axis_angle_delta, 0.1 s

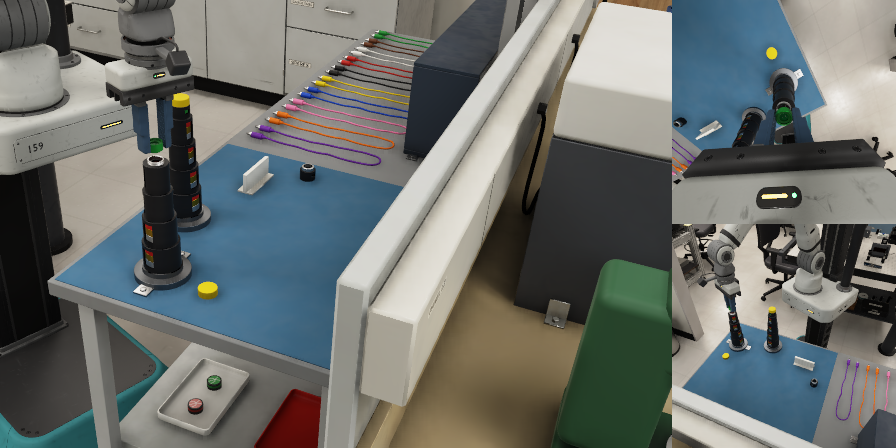R 535 -34 234, 1 0 -100, -7 -100 0, 23. Base. Camera 1400 -607 732, -56 64 -52, 72 69 6

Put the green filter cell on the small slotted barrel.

position: 0.0 0.0 -1.1; rotation: 0.99 -0.14 0.07 0.1; gripper: 1.2
